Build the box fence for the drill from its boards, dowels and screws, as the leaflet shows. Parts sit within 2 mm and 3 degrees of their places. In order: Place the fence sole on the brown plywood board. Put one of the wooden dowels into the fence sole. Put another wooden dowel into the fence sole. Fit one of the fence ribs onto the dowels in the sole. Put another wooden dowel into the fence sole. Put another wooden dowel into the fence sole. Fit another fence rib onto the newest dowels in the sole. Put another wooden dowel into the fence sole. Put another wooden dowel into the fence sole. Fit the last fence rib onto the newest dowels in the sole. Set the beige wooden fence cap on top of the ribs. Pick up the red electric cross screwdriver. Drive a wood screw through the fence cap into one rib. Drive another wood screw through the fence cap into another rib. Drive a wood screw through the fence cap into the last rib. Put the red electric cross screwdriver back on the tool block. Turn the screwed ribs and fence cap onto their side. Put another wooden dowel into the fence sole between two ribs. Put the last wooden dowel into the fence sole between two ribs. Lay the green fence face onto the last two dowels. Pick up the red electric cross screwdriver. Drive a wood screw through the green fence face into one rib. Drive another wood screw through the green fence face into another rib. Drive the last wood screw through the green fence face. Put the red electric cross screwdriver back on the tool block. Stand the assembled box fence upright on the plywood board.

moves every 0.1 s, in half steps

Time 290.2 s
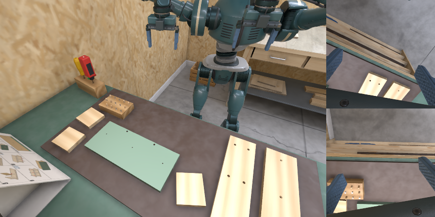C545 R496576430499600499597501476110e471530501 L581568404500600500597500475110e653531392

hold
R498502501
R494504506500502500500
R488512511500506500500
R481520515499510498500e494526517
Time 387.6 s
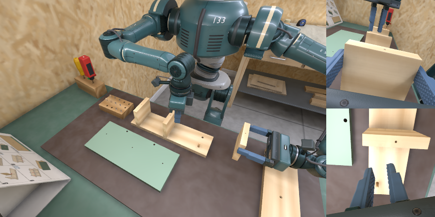C545 R509610349500600499523501597020e448559398 L559610329412500548548499588099e649571352

R397502566500510500500
R397502566501510501500
R397502566503510500500
R397502566503510500500
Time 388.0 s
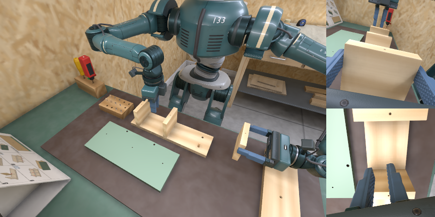C545 R484610365500600499530501595020e430559417 L559610329412500548548499588099e649571352

R397502566501510501500
R398502565500510500500
R398500565500512500500
R397500566501512501500
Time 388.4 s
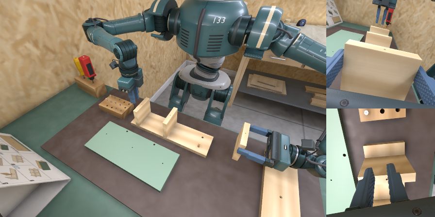C545 R462610379500600499538501592020e419559441 L559610329412500548548499588099e649571352

R397502566501510501500
R398502565501510499500
R399504563501510499500
R411516555501508501500
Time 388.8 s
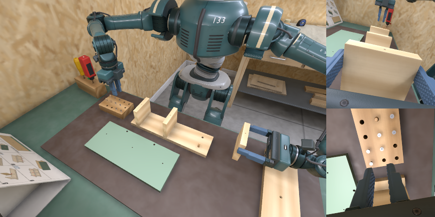C545 R440611393500600499545501589020e417558465 L559610329412500548548499588099e649571352

R426532545501508501500
R449548531
R469554520
R487546510499502501500
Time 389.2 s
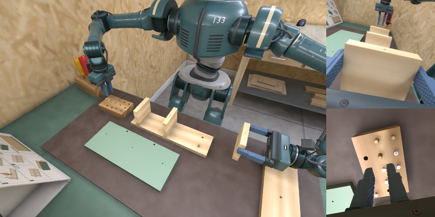C545 R429618400500600500548500588020e418560474 L559610329412500548548499588099e649571352

R496534504
R500518500
hold
hold
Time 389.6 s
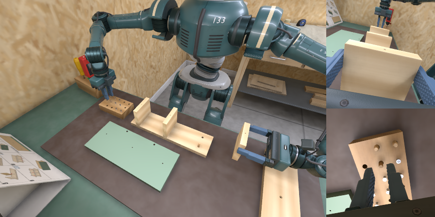C545 R428624401499600499549501587020e418561475 L559610329412500548548499588099e649571352

hold
R500504500
R501510499
R503520500
R501528501501500499500e499500493
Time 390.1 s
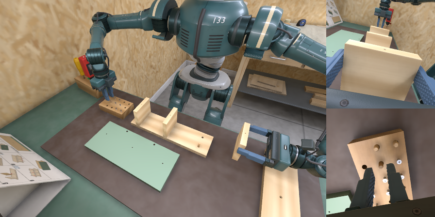C545 R428626401499600499549501587020e418562475 L559610329412500548548499588099e649571352

R499528501
R499522499
R500514500
hold
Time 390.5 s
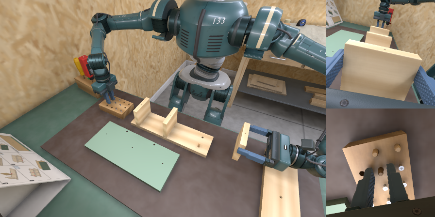C545 R428631401500600500549500587020e418562474 L559610329412500548548499588099e649571352

hold
R500500500500500500480
hold
hold
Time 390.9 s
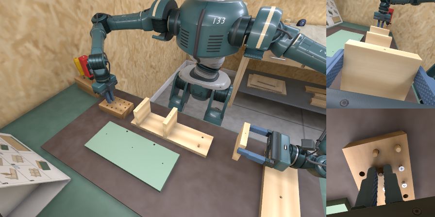C545 R428631401500600500549500587007e418562474 L559610329412500548548499588099e649571352

hold
hold
hold
R500494500
R500486500
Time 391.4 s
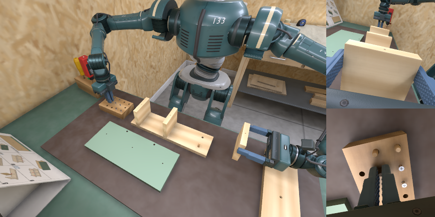C545 R428631401500600500549500587006e418562474 L559610329412500548548499588099e649571352

R500474500
R500462500
R500448500
R503436497
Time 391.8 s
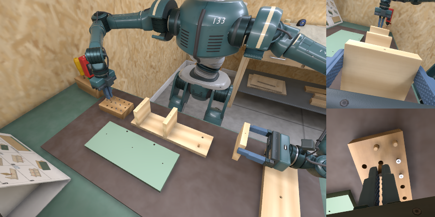C545 R428623401500600499549501587006e418560475 L559610329412500548548499588099e649571352

R517426492501496501500
R531424483501494501500
R552440473500492500500
R569460465500490500500
